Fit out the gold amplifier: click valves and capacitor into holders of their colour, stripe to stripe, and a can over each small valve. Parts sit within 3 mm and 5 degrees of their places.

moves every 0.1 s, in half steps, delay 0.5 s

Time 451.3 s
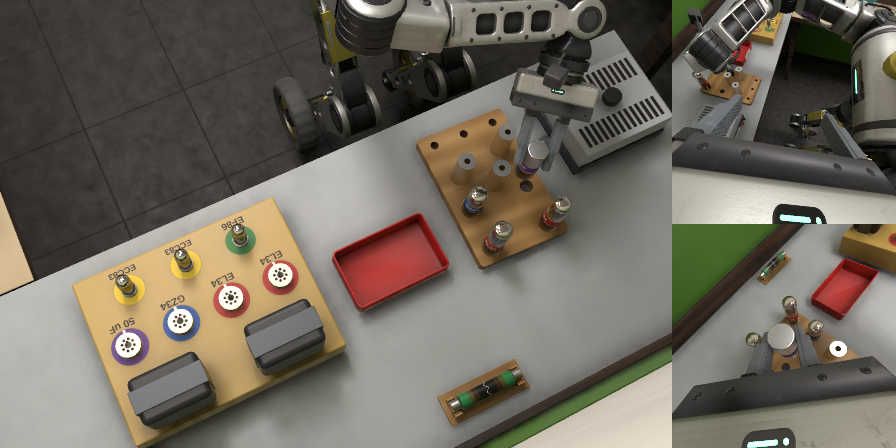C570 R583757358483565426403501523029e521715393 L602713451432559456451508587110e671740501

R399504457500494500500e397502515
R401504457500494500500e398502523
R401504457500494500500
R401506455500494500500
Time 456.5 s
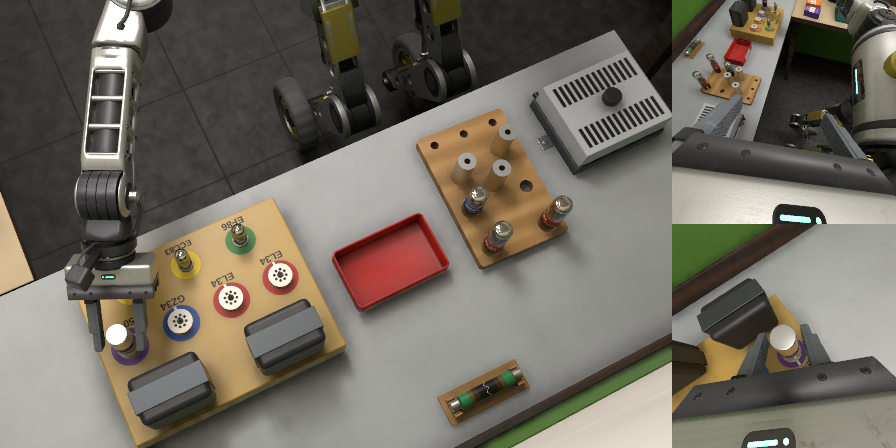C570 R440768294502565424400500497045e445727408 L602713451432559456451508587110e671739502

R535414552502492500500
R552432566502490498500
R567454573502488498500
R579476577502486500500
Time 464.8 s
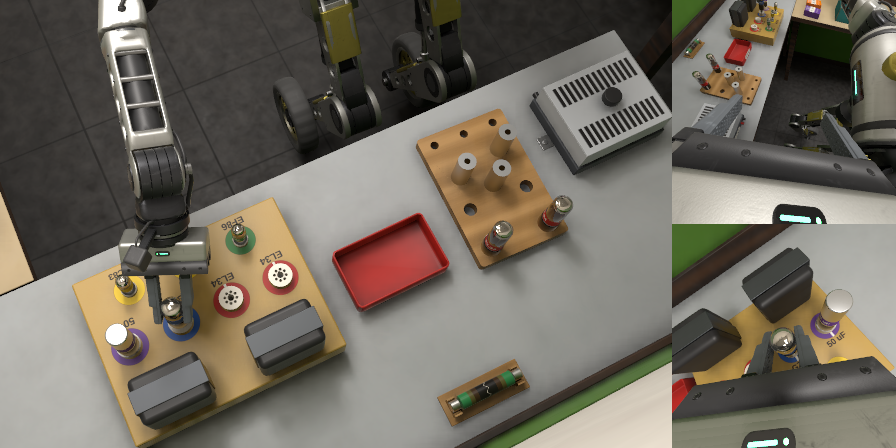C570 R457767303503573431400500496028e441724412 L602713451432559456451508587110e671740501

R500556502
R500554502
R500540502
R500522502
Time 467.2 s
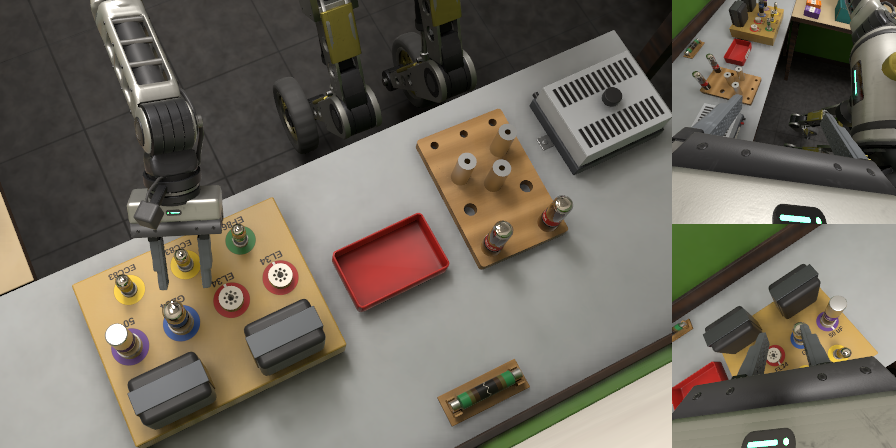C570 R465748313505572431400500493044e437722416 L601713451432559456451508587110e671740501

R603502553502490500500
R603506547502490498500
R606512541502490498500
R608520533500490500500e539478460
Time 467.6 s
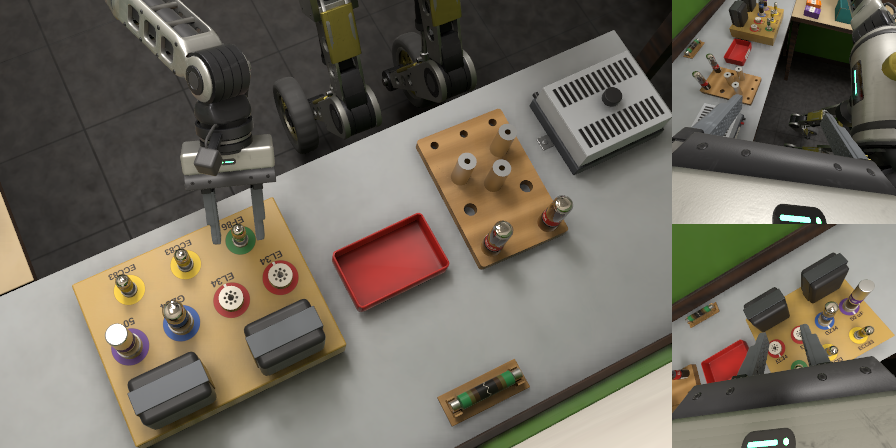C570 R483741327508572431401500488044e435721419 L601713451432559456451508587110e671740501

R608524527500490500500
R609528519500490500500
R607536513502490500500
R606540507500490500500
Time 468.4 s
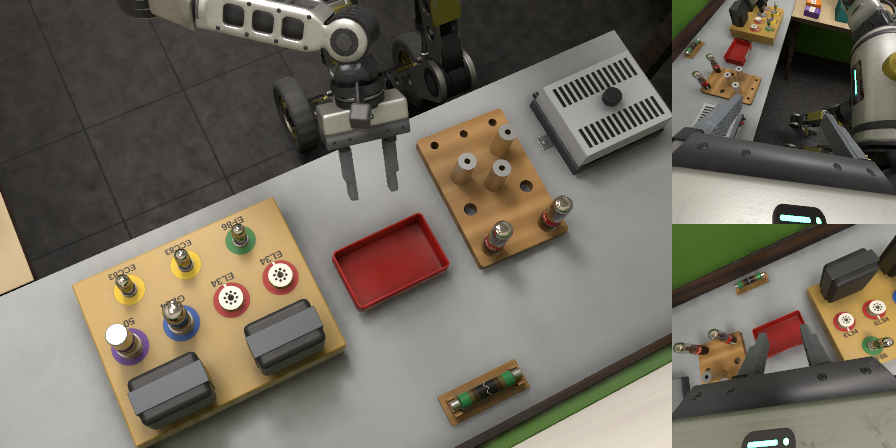C570 R529747344518573434404500474044e449714405 L601713451432559456451508587110e671740501

R594542498500494500500
R584538498500494500500
R568536499
R544526499
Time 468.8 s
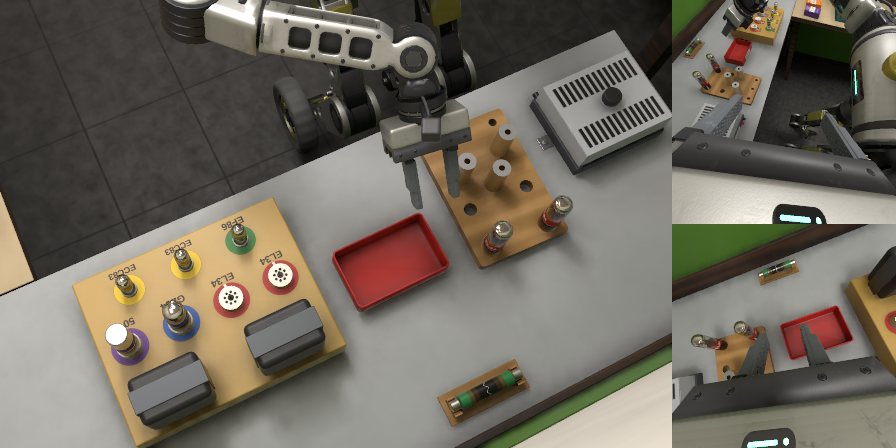C570 R552756344523573436406500467044e466713395 L602713451432559456451508587110e671740501

R520512499
hold
R498498500
hold
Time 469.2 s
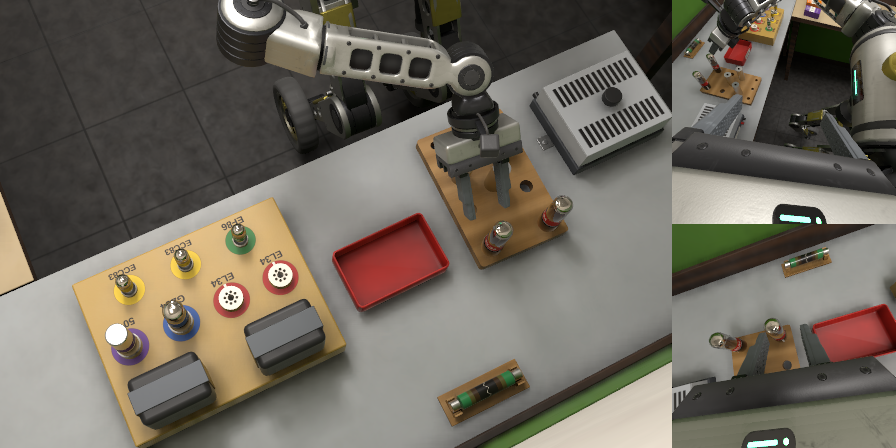C570 R571765344525573437407500463044e484717389 L602713451432559456451508587110e671740501

R503510488
R512532469500498500500e518512497
R514548463e522516497
R512548473e520522497
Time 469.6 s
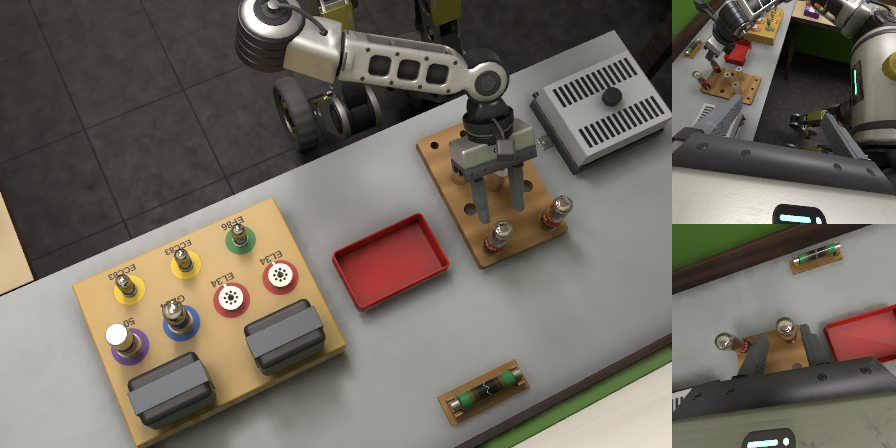C570 R575768344525573437407500463044e490718388 L601713451432559456451508587110e671740501

R505536486
R502520494
R500508498
hold
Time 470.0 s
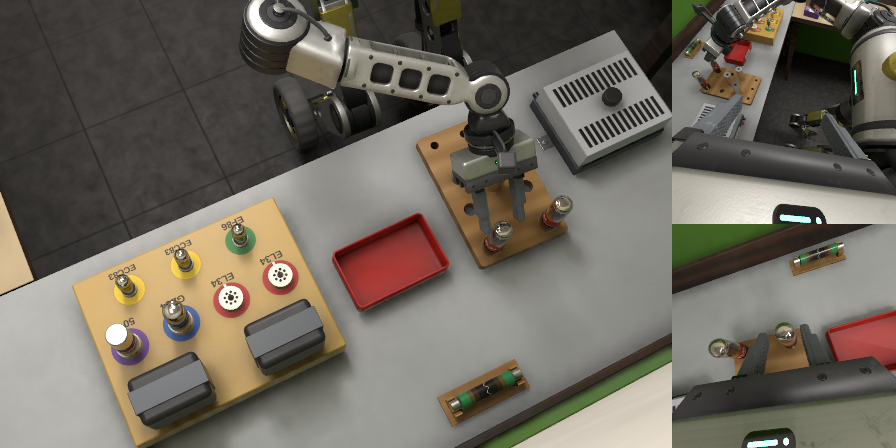C570 R576772340525573437407500463044e492720388 L601713451432559456451508587110e671740501

hold
R500500500500500500460
R500500500500500500460
R500500500500500500464
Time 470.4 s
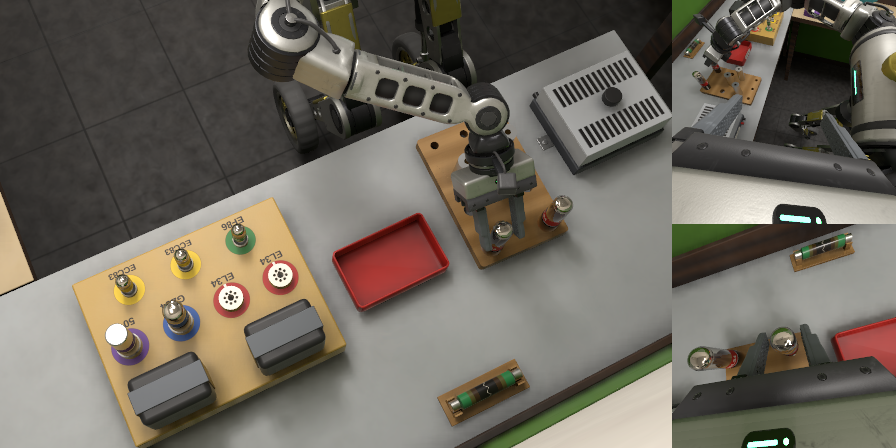C570 R578778337526573437407500462044e495723388 L602713451432559456451508587110e671740501

hold
R500496500
R498474500
R492450499
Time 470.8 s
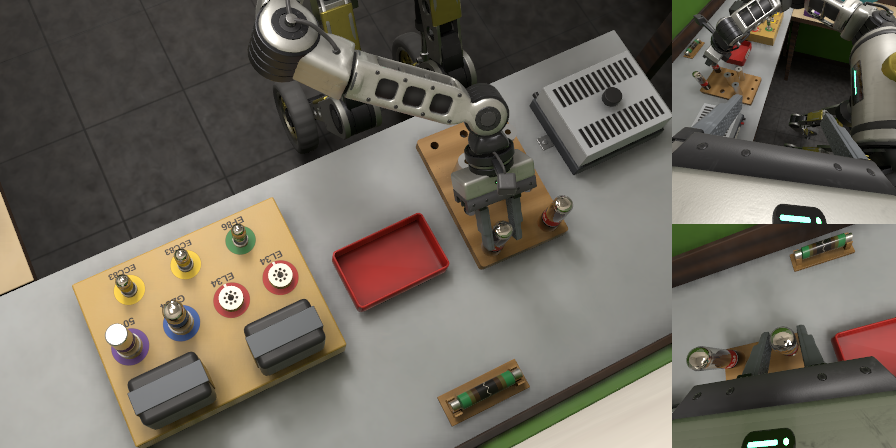C570 R578779337526573437407500462029e495724388 L601713451432559456451508587110e671740501

R466442492500502500500
R439448486500504500500
R415454480500508500500
R403462478500508500500e423482517
R397468475500510500500e422484521
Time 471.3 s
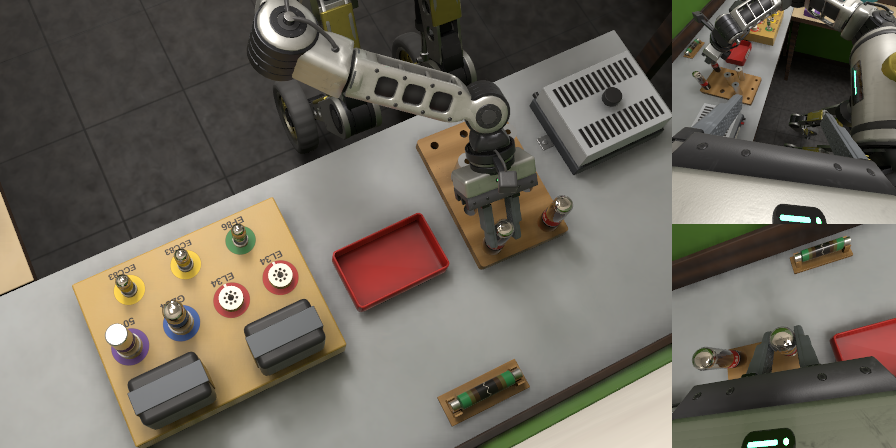C570 R577775337526573437407500462028e494723388 L602713451432559456451508587110e671740501

R395472475500510500500e422494525
R395476477500510500500e428496527
R395478475500512500500
R393482475500512500500
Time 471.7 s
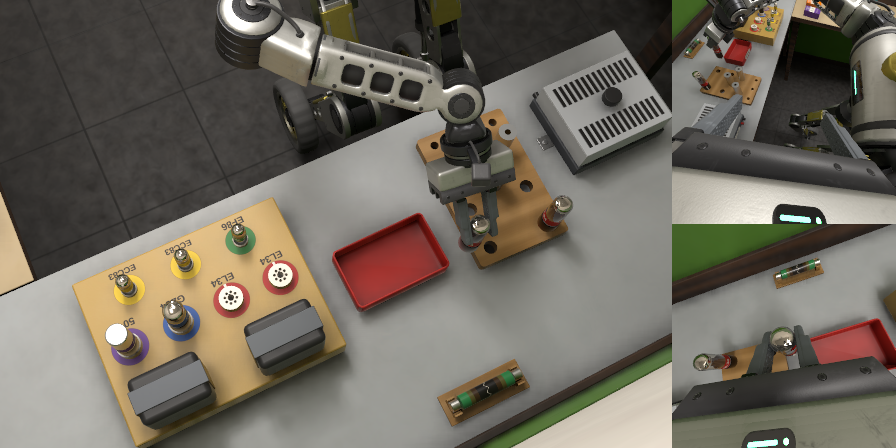C570 R563764333523573436406500466028e484718389 L601713451432559456451508587110e671740501

R393486475500512500500
R393488475500512500500
R393492475500512500500
R391496475500512500500
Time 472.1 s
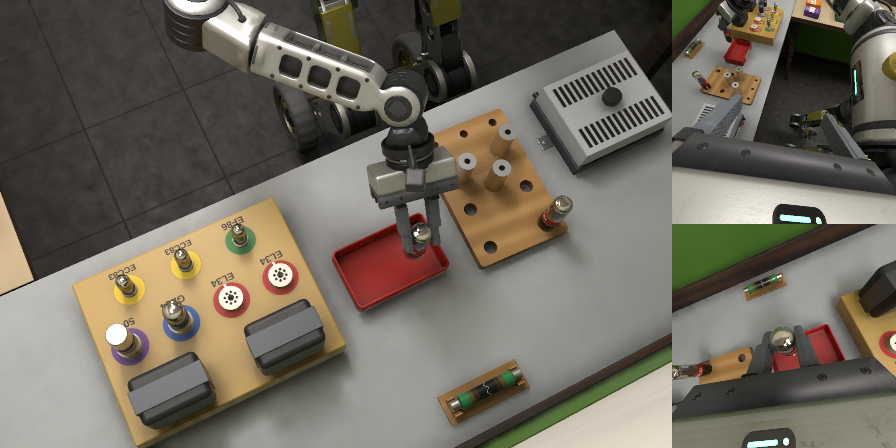C570 R541758328519573434404500473028e467716394 L601713451432559456451508587110e671740501

R391500475500512502500e460506533
R393502475500510502500e466504530
R395504475500508500500
R401510477500508500500
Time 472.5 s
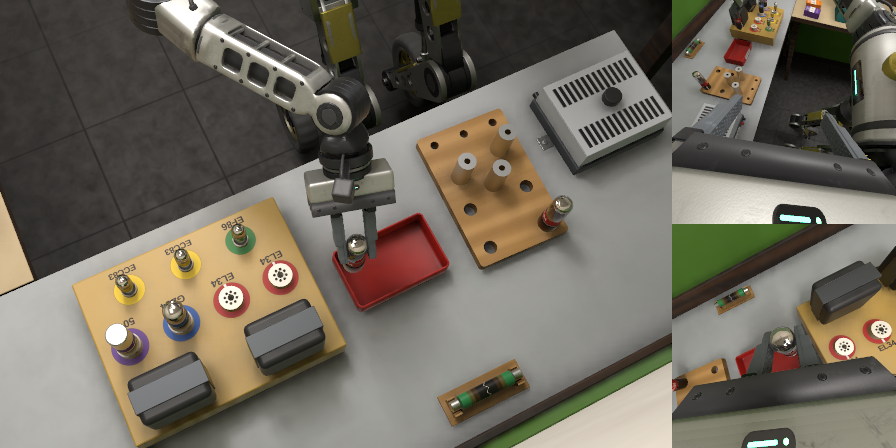C570 R518755322513573433402500482028e454717401 L602713451432559456451508587110e671740501

R413512482500506500500
R433516486500504500500
R453520489
R474514494
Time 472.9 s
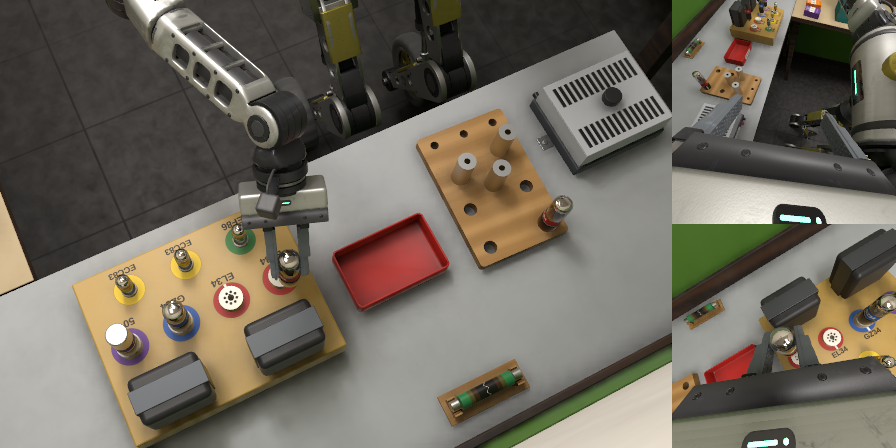C570 R495755317507573432401500489028e445719408 L602713451432559456451508587110e671740501

hold
R500500500
hold
R500502500
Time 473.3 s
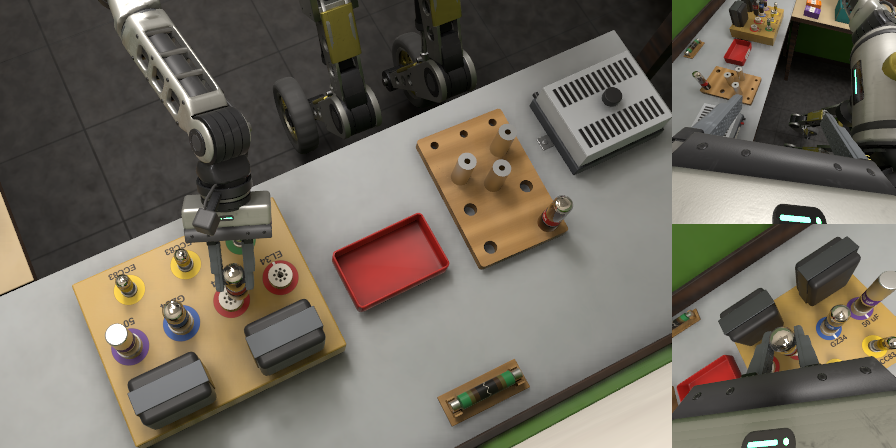C570 R478759313505573432400500493028e440722413 L601713451432559456451508587110e671740501

R500508500
R500516500
R500520500
R500522500
R500528500
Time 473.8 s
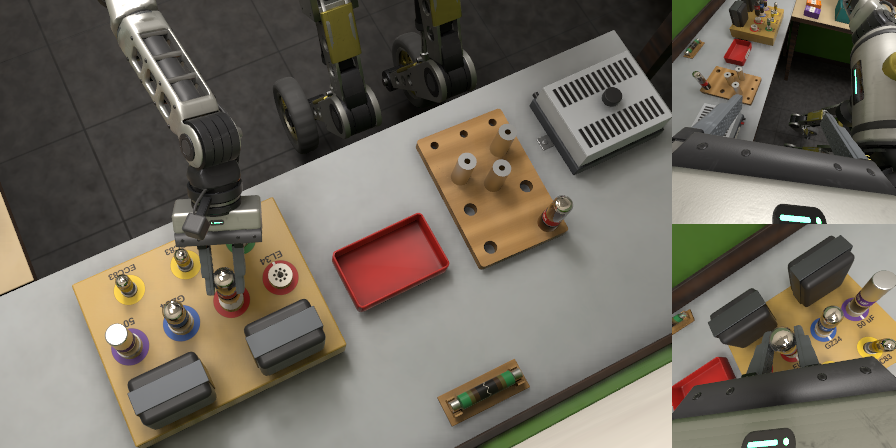C570 R476760312505573432400500493028e440722414 L602713451432559456451508587110e671740501

R500536500
R500540500
R500552500
R500554500
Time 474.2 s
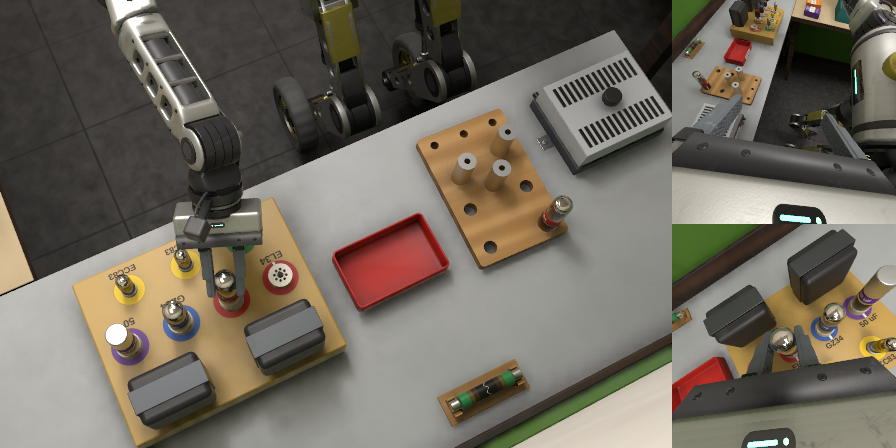C570 R476763312505573432400500493028e440723414 L601713451432559456451508587110e671740501

R500552502506500500500
R500538502
R500522502
R500510502
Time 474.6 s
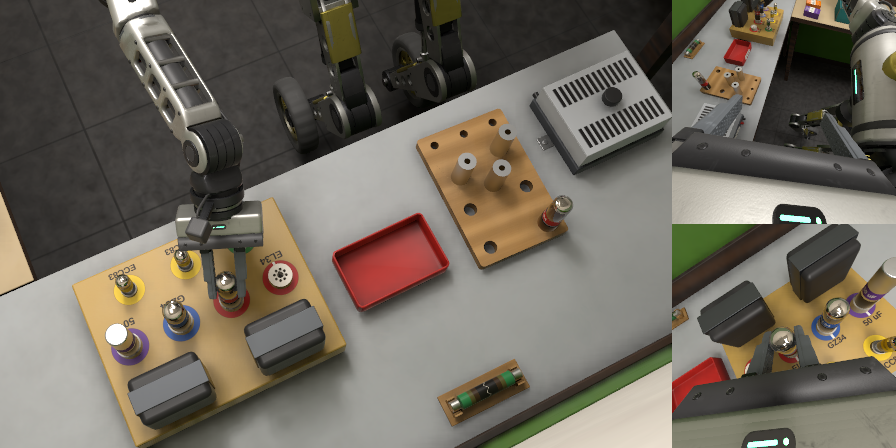C570 R476765312505572431400500493028e439724414 L602713452432559456451509587110e671739501

R500498502
R502496502
hold
hold
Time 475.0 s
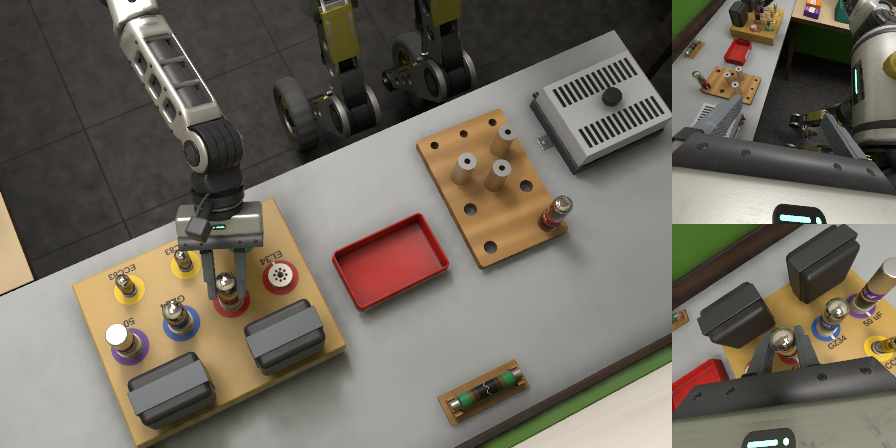C570 R476765312505571430400500494028e439724414 L602713452432559456451509587110e671740501

R502496500502500500516
hold
hold
hold
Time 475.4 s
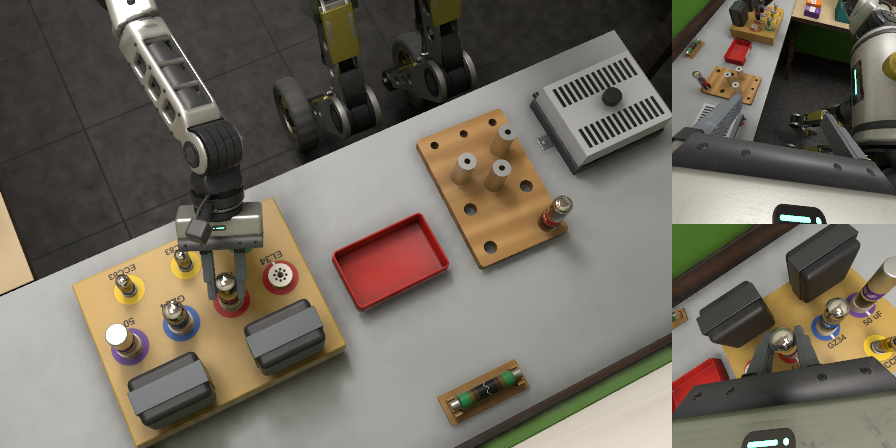C570 R476766312505572431400500494028e439724414 L602713451432559456451508587110e671740501

R500482506
R503444514
R512416525
R528410538e495478510
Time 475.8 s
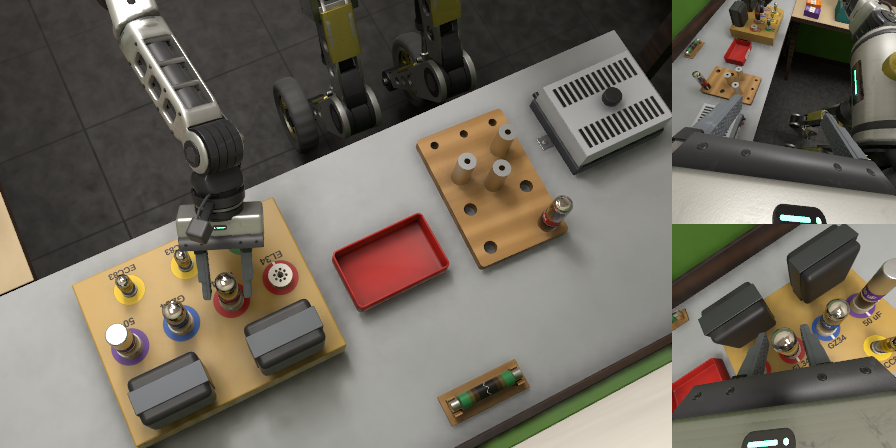C570 R476765312505572431400500494044e439724414 L602713452432559456451508587110e671739501

R547418547
R565430554
R578450557
R586468560
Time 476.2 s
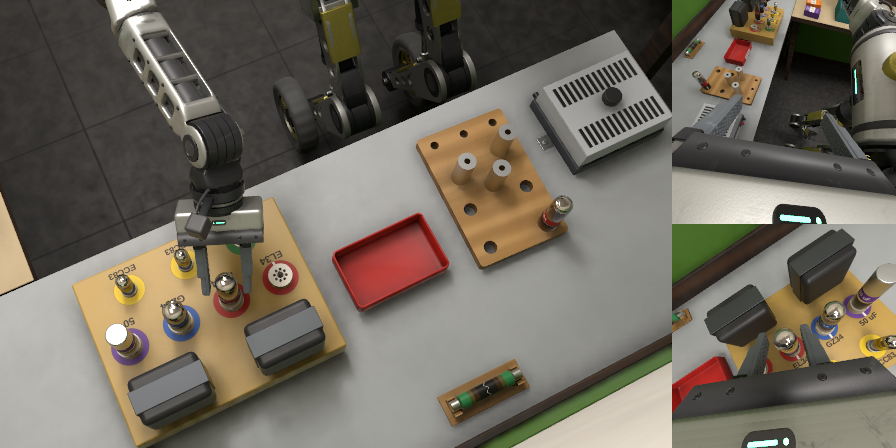C570 R476760313505573432400500494044e439723414 L601713451432559456451508587110e671740501

R590480560
R592486560
R596492557502502500500e536472468
R599496553e544466465
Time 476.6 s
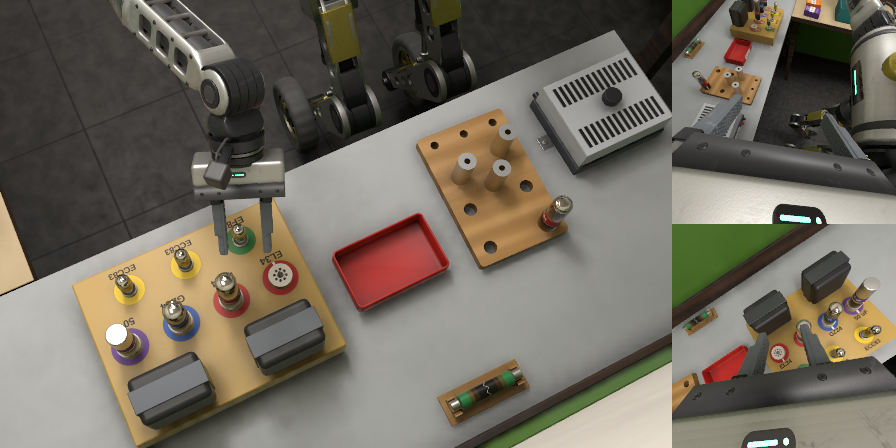C570 R485742323505573432400500494044e439719415 L602713451432559456451508587110e671740501

R601502549e557468460
R603508545500500500500e565470458
R606514537
R606518531
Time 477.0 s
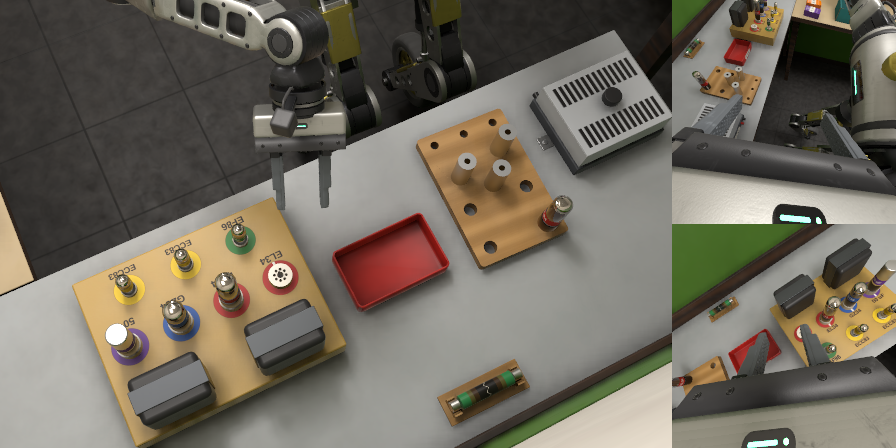C570 R504736336504573431400500494044e443716411 L601713451432559456451508587110e671740501

R607522525
R607526519
R607532513500502500500e602492471
R606536507e606496479
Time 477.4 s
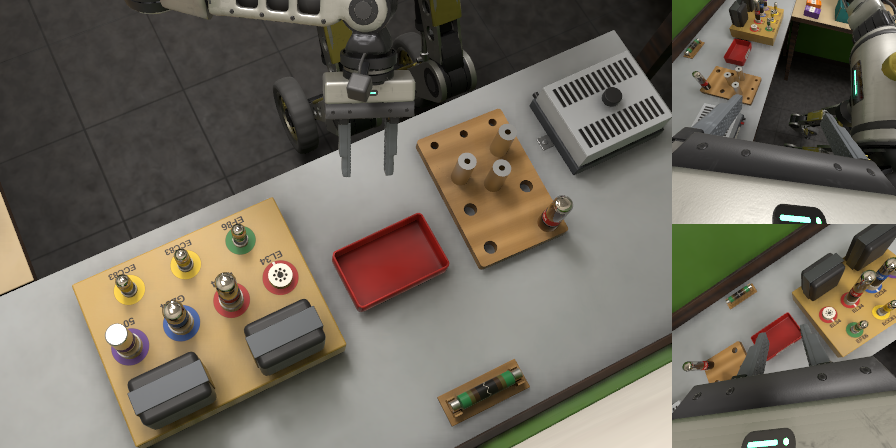C570 R526737347503573432400500495044e455709403 L601713451432559456451508587110e671740501

R606540503
R604540501
R602542499
R602544499
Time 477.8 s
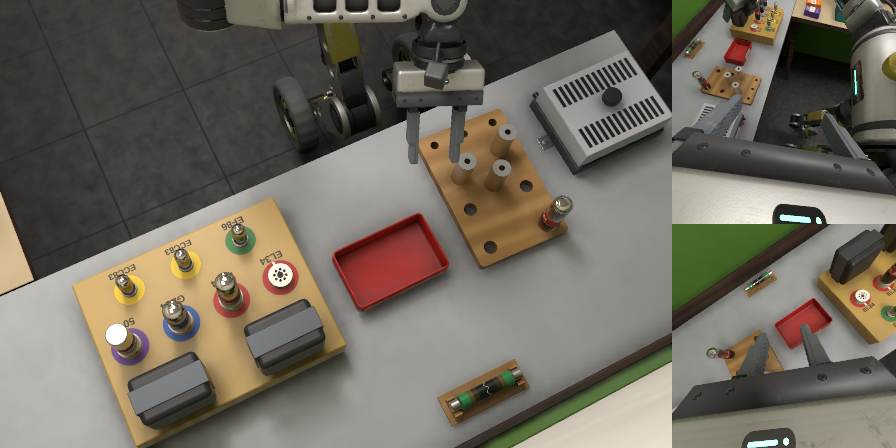C570 R549741353503573432400500495044e475705394 L601713451432559456451508587110e671740501

R598548499
R592550498498500498500
R574552499
R552550497
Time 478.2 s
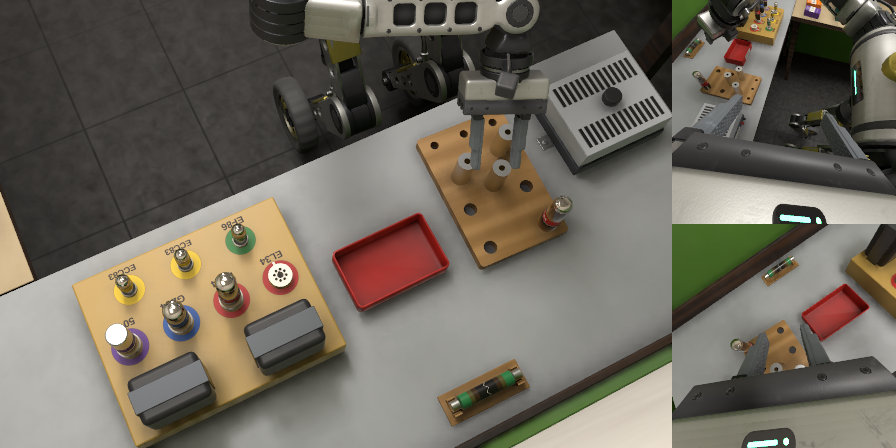C570 R572749355502573432400500496044e498706391 L602713451432559456451508587110e671740501

R530538498500500500500
R512518499
hold
hold
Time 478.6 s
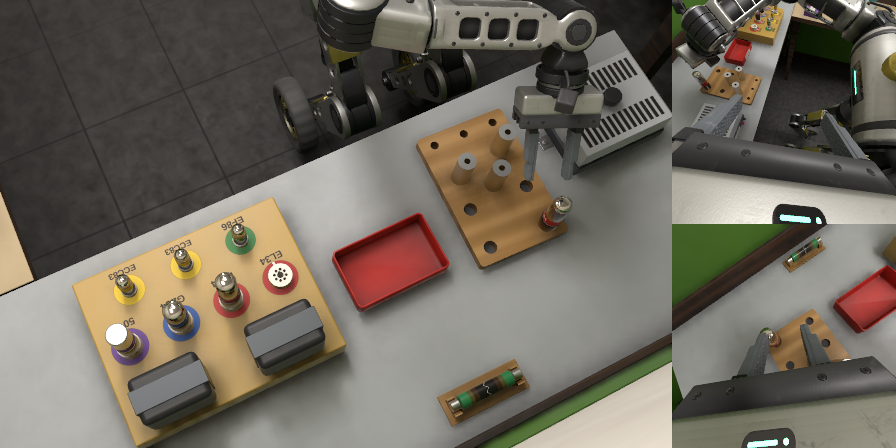C570 R593760355502573432400500496044e519713393 L602713451432559456451508587110e671740501

hold
hold
R500522476
R499542456
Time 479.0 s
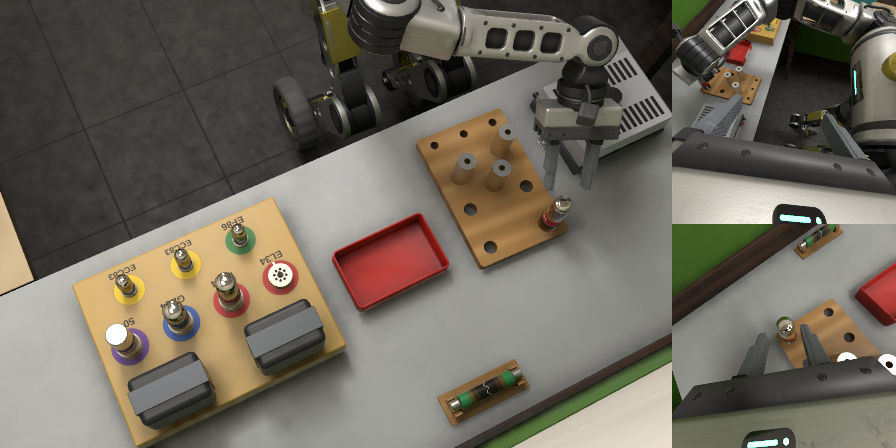C570 R601767355502573432400500497044e528718396 L602713451432559456451508587110e671740501

R499552462500498500500
R499544478
R501530490
R502514498
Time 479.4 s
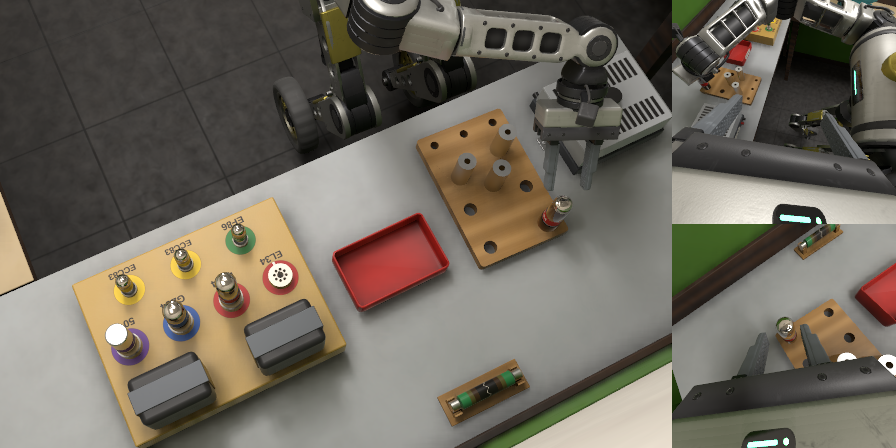C570 R601767354503573431400500496044e528718396 L602713451432559456451508587110e671740501

R500504500
hold
hold
R500500500500500500460
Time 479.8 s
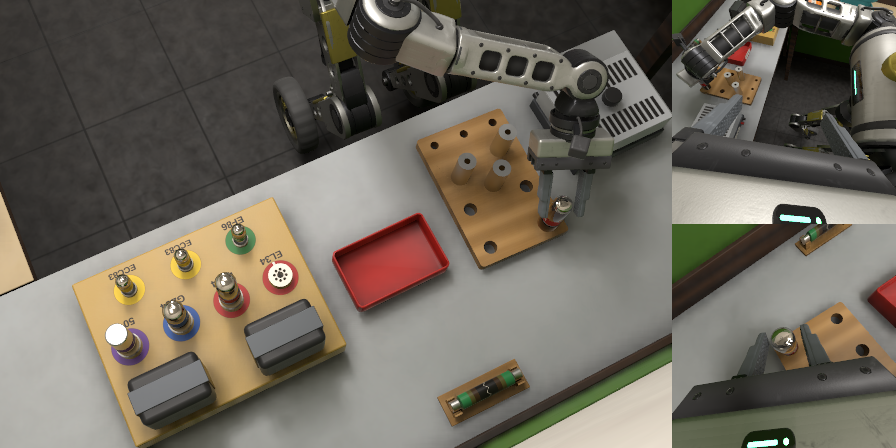C570 R600778347503573432400500496044e528724395 L601713451432559456451508587110e671740501

R500498500500500500460
R500500500500500500464
hold
R500496500
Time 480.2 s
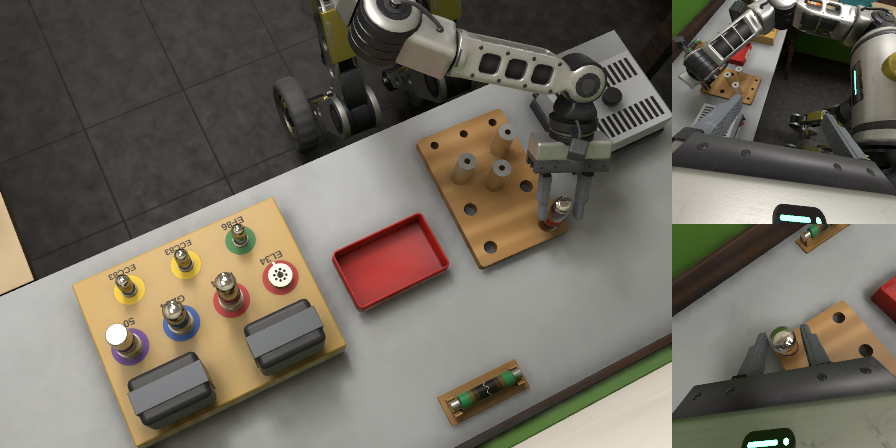C570 R600779347503573431400500496044e529725395 L601713451432559456451508587110e671740501

R498474500
R492454497
R470448492500498500500
R445458488500494500500e437464478
R421468481500490500500e406468474
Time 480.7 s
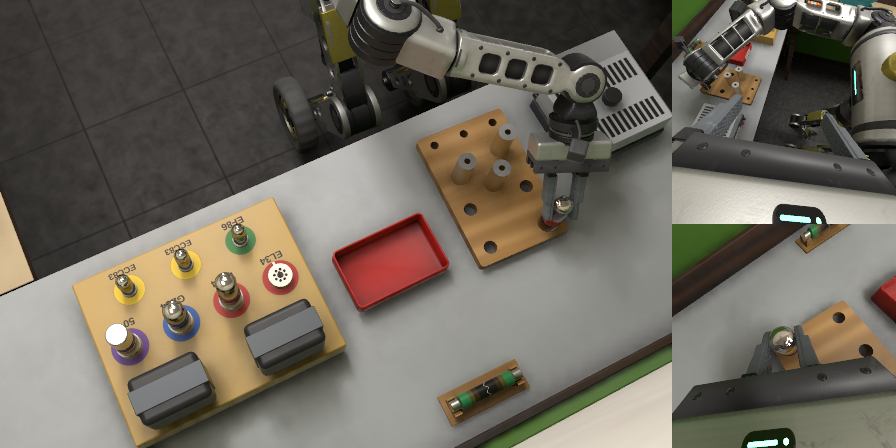C570 R600779347503573431400500496028e529725395 L602713451432559456451508587110e671740501

R407476478500486500500e389474477
R401482475502482500500
R401486475502482500500
R403488478500482500500
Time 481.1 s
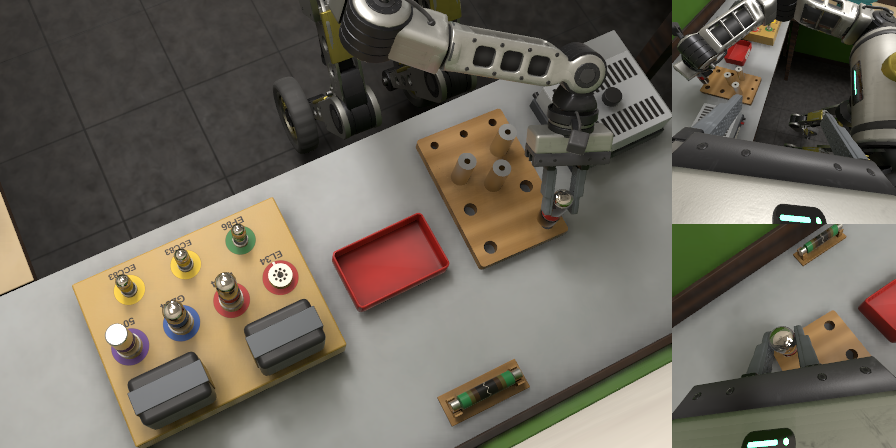C570 R596770346504573431400500494028e525721394 L602713451432559456451508587110e671740501

R403490478500480500500
R401490477500478500500
R401488475500478500500e392498531
R401488477500478500500
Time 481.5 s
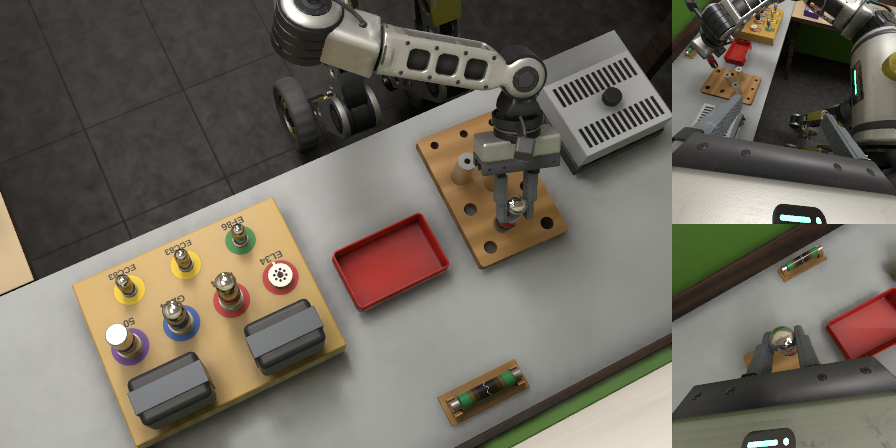C570 R576765341512573433401500483028e502715389 L602713451432559456451508587110e671740501

R403490478500478502500
R401490477500480502500
R401490477500480500500
R401490477500480500500
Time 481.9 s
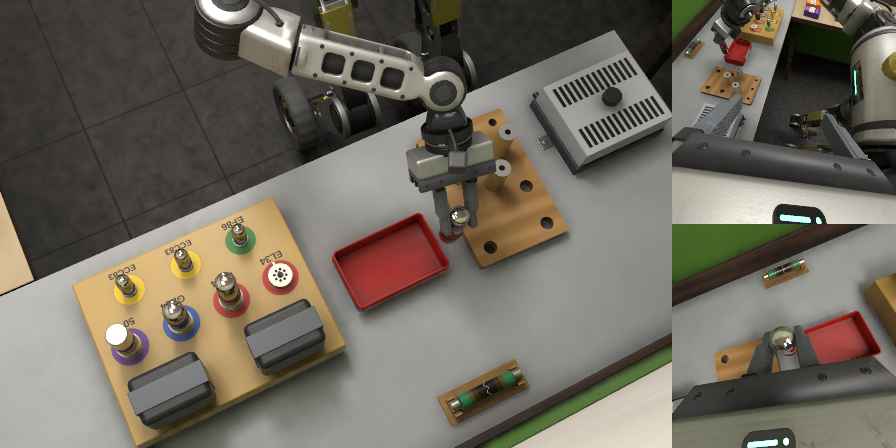C570 R555763336522573435405500468028e477716391 L601713451432559456451508587110e671740501

R401490477500480500500
R401490477500482500500
R401492477500484502500
R409496480500486502500
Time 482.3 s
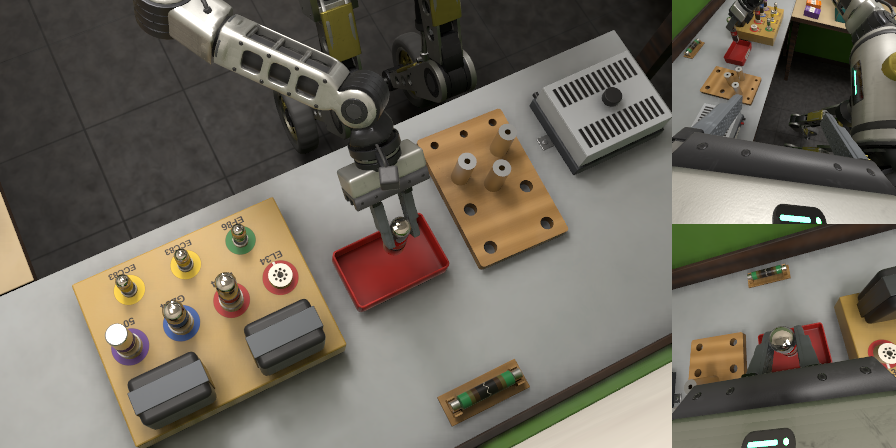C570 R534760331532573439411500454028e457717400 L602713451432559456451508587110e671740501

R419500483500488502500
R437508486
R455514489
R476510494500498500500
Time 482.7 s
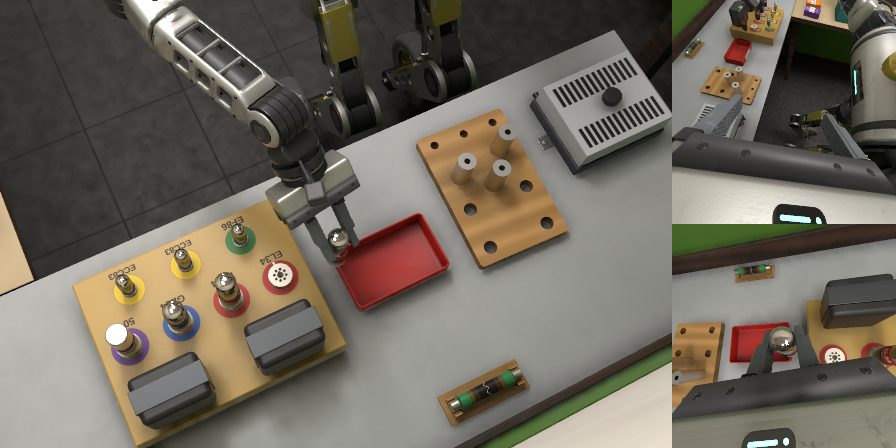C570 R513758326540573444419501442028e444721409 L601713451432559456451508587110e671740501

R492502497
hold
R502500500
hold
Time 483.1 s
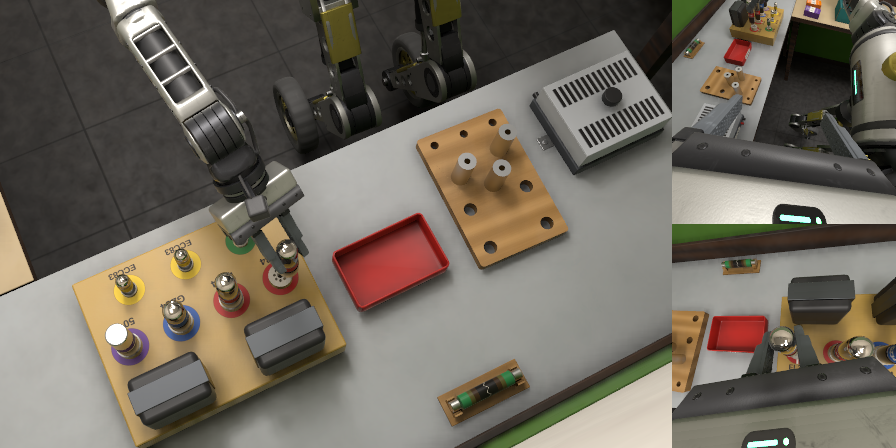C570 R497759322543573447423500437028e439723414 L601713451432559456451508587110e671740501

hold
R502508500
R502518500
R500522500
R500520500
R500526500
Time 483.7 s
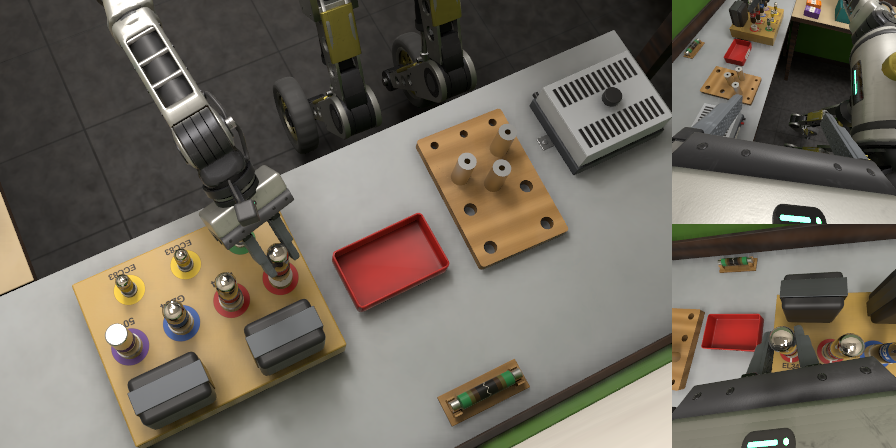C570 R495760322544573448423500436028e439724415 L601713451432559456451508587110e671740501

R500536500e502500500
R500538500
R498548500
R498550500
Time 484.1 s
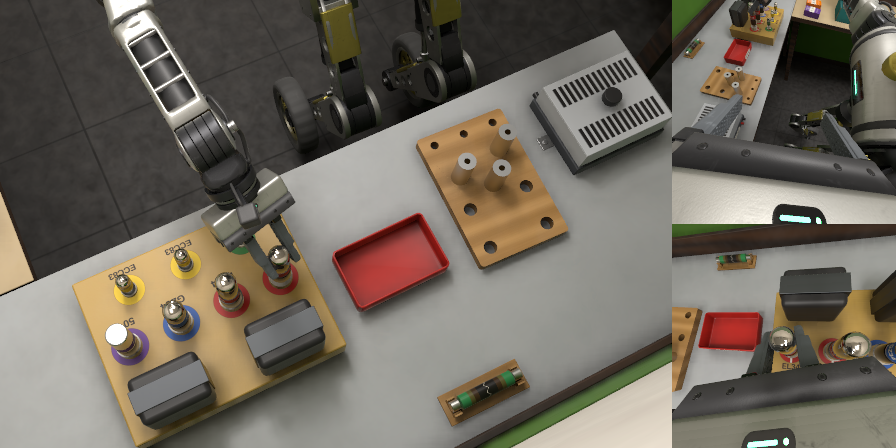C570 R495763322544573448423500436028e439724415 L602713451432559456451508587110e671740501

R500548500
R500534500
R500520500
R500506500
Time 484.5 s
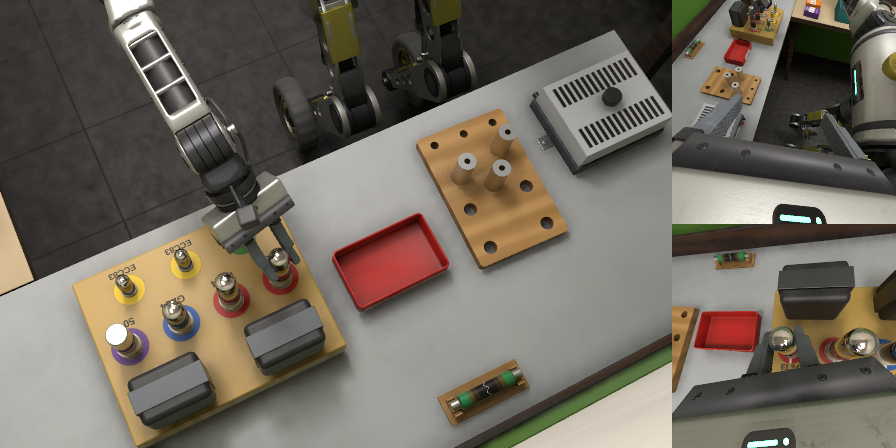C570 R495766322544572446423500436028e438724415 L602713452432559456451509587110e671740501

R500496502
R500494500
hold
hold
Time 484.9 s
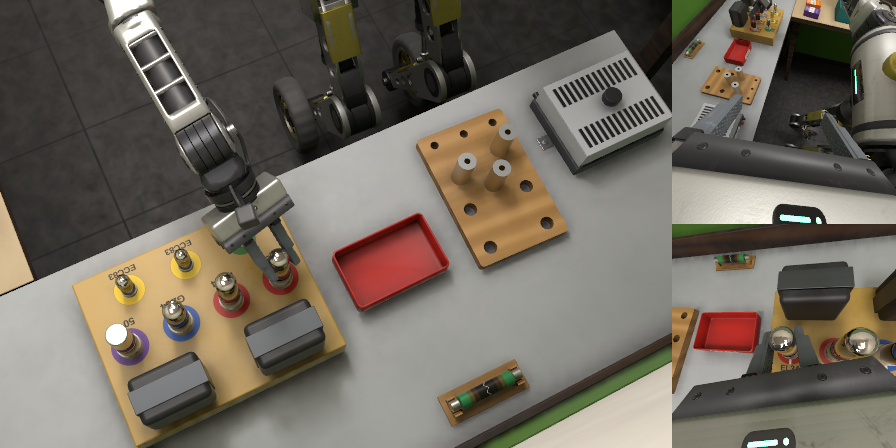C570 R495766321545571446423500436028e438724415 L602713452432559456451509587110e671740501

hold
R500494500502500500516
hold
hold
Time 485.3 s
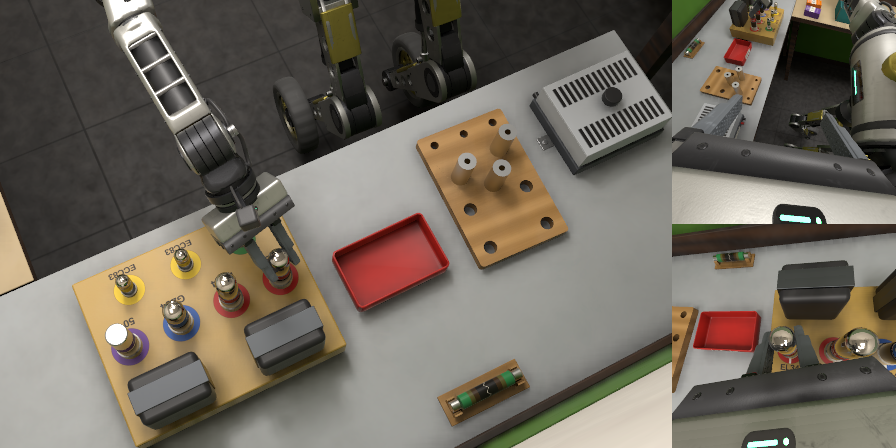C570 R495766322544572447423500436028e438724415 L601713451432559456451508587110e671740501

hold
R500480504
R497444512
R505414520
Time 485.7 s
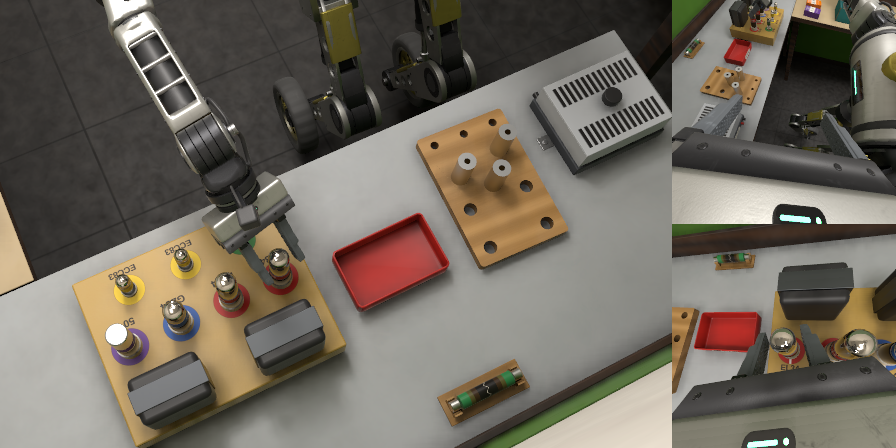C570 R495765321544572447423500436044e438724415 L602713451432559456451508587110e671740501

R520404529
R546414537500500502495
R571436543
R589462546500502500500e515478485
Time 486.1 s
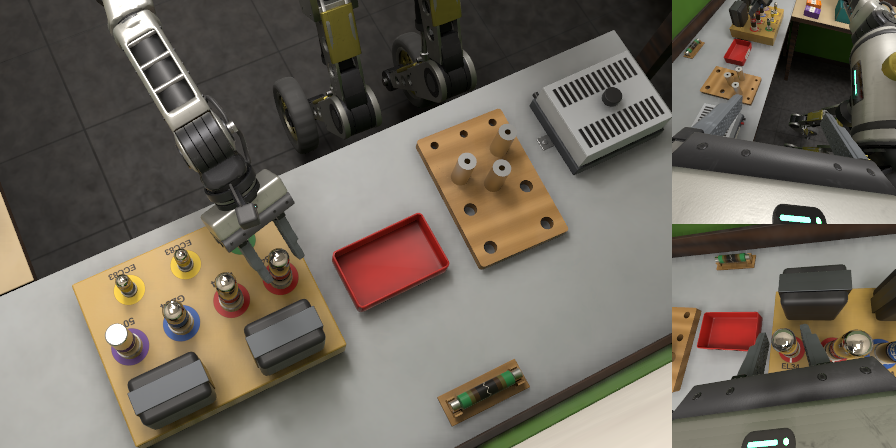C570 R495762322544573447423500436044e438724415 L601713451432559456451508587110e671740501

R599486549e519476481
R601504551
R599518553502502500500
R595528554
